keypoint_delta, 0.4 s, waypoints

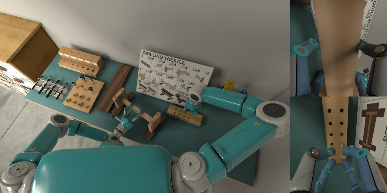R 198 906 350, 0 100 -1, 93 0 36, 20, tips 0 -17 123, 17 0 123, 0 16 123, -16 0 123. L -113 936 364, 59 2 81, -56 -72 42, 78, tips 0 48 123, 44 0 123, 0 -43 122, -49 0 122. Base. Camera 1025, -6 90 44, 100 7 0

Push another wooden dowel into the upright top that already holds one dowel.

R513509504497500499505500502t500500501i501500500m500500500r500500501 L500499500508511494491490506t500456485i440496464m508557461r554497474 B499500499
